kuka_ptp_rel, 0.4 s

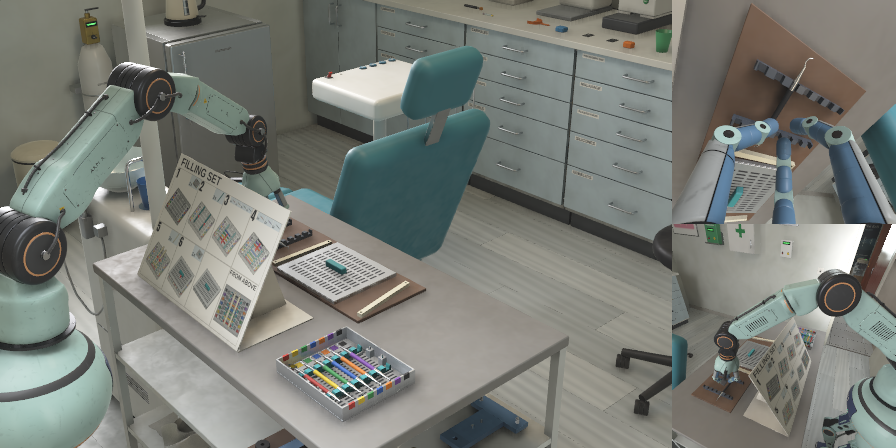R joints -16 48 74 -7 42 20, 634 169 66, 20 0 -98, 98 1 20, 17, tips 0 -16 147, 14 8 147, -14 8 146. Torso joints 305. Base. Camera -466 -1467 1015, 56 70 -44, 77 -63 -3

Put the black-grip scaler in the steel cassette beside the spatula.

PTP_REL {A1 -0.46, A2 1.38, A3 -0.72, A4 -0.46, A5 -0.32, A6 0.91}
GRIP(17.1)
